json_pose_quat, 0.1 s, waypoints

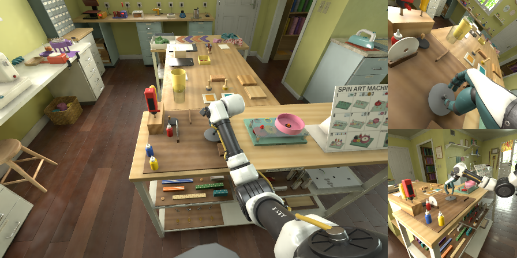R 584 -359 72, 0 0 -100, 99 -16 0, 28, tips 15 26 124, 23 68 125, 6 68 125, -10 40 66, -22 39 60. Base. Head -23 42. Camera 76 -37 617, 67 -29 -69, -39 -92 0
{"arm": {"position": [0.584, -0.359, 0.072], "rotation": [0.001, -0.761, -0.649, 0.000], "gripper": 0.028, "thumb": [0.015, 0.026, 0.124], "index": [0.023, 0.068, 0.125], "middle": [0.006, 0.068, 0.125], "ring": [-0.010, 0.040, 0.066], "little": [-0.022, 0.039, 0.060]}, "base": [0.000, 0.000, 0.000], "head": [-0.399, 0.740]}

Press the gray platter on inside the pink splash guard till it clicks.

{"arm": {"position": [0.583, -0.361, 0.039], "rotation": [0.002, -0.761, -0.649, 0.001], "thumb": [0.015, 0.025, 0.124], "ring": [-0.010, 0.040, 0.064], "little": [-0.021, 0.039, 0.060]}, "base": [-0.001, 0.001, -0.001], "head": [-0.395, 0.735]}
